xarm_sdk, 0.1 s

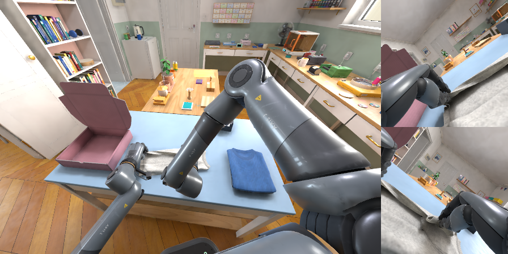R 501 -92 48, 55 -13 -83, 80 -19 56, 0, tips 15 40 124, 24 52 125, 6 53 126, -13 48 121. L 573 110 35, 54 -13 -83, -81 17 -56, 0, tips 17 -37 124, 24 -51 125, 6 -49 125, -13 -47 121. Base. Head -14 43. Camera 131 -20 579, 71 -18 -68, -25 -97 0
right.set_servo_cartesian([500.7, -92.2, 47.9, 145.6, 0.1, 76.6])
right.set_gripper_position(0)
right.move_thumb(15.4, 40.3, 124.3)
right.move_index(23.9, 52.2, 124.9)
right.move_middle(5.6, 52.5, 125.9)
right.move_ring(-12.6, 48.0, 121.2)
left.set_servo_cartesian([572.5, 109.9, 35.3, -146.2, -1.1, -102.3])
left.set_gripper_position(0)
left.move_thumb(16.7, -36.8, 123.9)
left.move_index(23.8, -51.2, 125.2)
left.move_middle(5.6, -48.6, 125.2)
left.move_ring(-12.6, -47.2, 121.3)
base.move(0.0, 0.0, 0.0)
head.move(-14.3, 43.0)

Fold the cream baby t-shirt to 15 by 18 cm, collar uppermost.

right.set_servo_cartesian([500.1, -92.0, 40.9, 144.2, 0.1, 76.6])
right.move_thumb(24.2, 85.5, 97.6)
right.move_index(21.8, 27.3, 111.0)
right.move_middle(5.6, 35.5, 116.5)
right.move_ring(-12.8, 48.8, 121.2)
left.set_servo_cartesian([572.3, 110.0, 33.5, -145.2, -1.1, -102.3])
left.move_thumb(23.8, -79.7, 98.7)
left.move_index(21.7, -23.2, 109.8)
left.move_middle(5.6, -34.7, 117.0)
left.move_ring(-12.1, -47.1, 121.3)
head.move(-14.2, 42.9)
